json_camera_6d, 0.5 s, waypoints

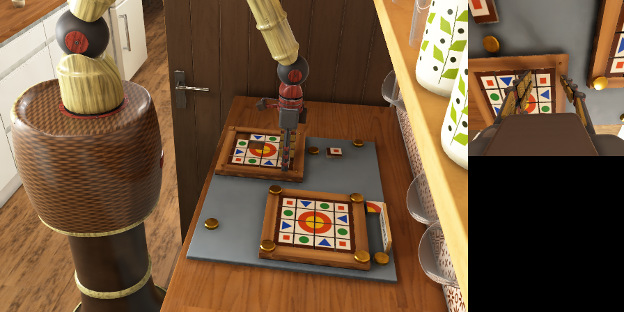R 153 6 1405, -1 83 55, -16 54 -82, 66. Base. Camera 843, 0 -83 -55
{"arm": {"position": [0.153, 0.006, 1.405], "rotation": [0.987, 0.095, -0.130, -0.161, 0.543, -0.824], "gripper": 0.066}, "base": [0.000, 0.000, 0.000]}

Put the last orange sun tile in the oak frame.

{"arm": {"position": [0.182, -0.002, 1.373], "rotation": [0.988, 0.063, -0.141, -0.152, 0.547, -0.823], "gripper": 0.066}, "base": [0.000, 0.000, 0.000]}
